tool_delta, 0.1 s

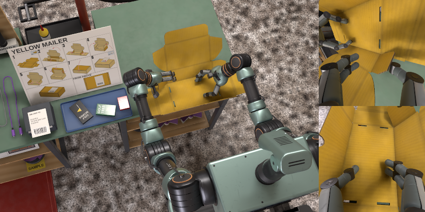R 258 1721 710, -57 80 -16, -37 -9 92, 60, tips 0 -39 146, 12 38 147, -12 38 147. L 88 1679 721, 56 77 29, -78 61 -11, 60, tips 0 40 145, 12 -37 146, -12 -38 147. Base. Camera 2583, 3 94 34, 100 -4 0

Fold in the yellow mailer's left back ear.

R493499509499499500485t500505501i500500500m500499500 L511477504503507495499t500499500i500500500m500500500 B500500500
